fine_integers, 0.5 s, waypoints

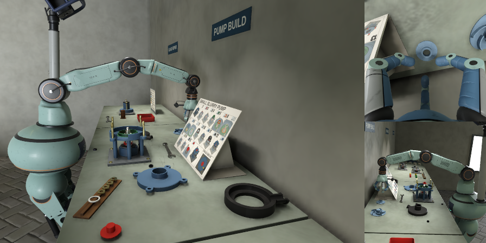R 687 -16 952, 0 1 -100, 70 71 0, 46, tips 0 -31 133, 27 15 133, -27 15 133. Base. Camera 282 -1247 1258, 27 94 -22, 96 -27 1
68731,-1608,95249,-11904,-29007,-61,4576,0,-3094,13291,2715,1528,13295,-2659,1503,13258,0,0,0

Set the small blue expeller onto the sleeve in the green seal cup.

69591,-1422,85843,-12245,-28980,-152,4603,0,-3091,13299,2762,1509,13286,-2736,1441,13251,-6,-18,0
